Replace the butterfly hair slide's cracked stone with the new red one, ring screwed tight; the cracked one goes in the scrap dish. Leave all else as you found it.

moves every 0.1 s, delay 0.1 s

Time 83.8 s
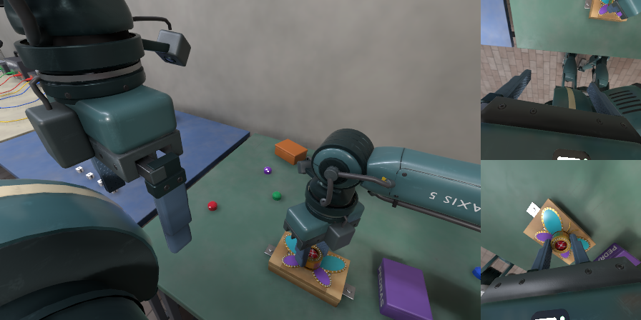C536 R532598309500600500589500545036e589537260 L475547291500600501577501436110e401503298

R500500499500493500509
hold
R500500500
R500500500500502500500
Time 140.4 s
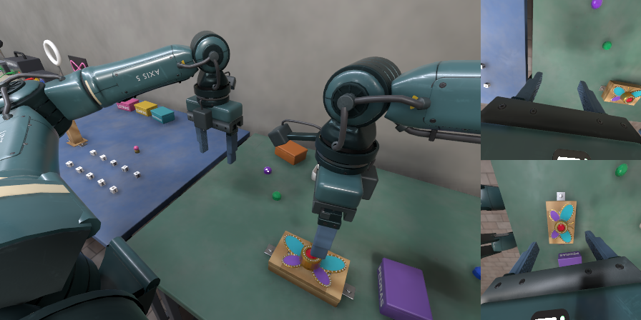C536 R532577309500600500532500595090e583511255 L486576359500600500583500445070e418539333

done
